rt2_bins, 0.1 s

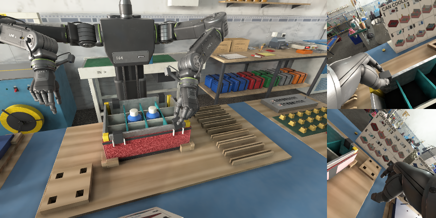R 493 -296 206, 0 0 -100, 100 0 0, 32, tips 13 8 104, 13 70 105, 5 37 62, -8 34 55, -18 33 50. L 612 95 157, -3 -36 -93, -100 -4 4, 8, tips 13 -23 104, 13 -50 106, 6 -38 52, -9 -36 47, -17 -33 45. Base. Camera 1034 -86 482, -82 25 -52, 28 96 1

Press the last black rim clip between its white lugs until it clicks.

0 128 128 128 128 128 128 153 128 128 128 128 128 128 128 128 128 128 128 128 128 128 128 128 129 127 118 129 128 255 128 128 128 128 128 128 128 128 128 128 128 128 128 128 128 128 128 128
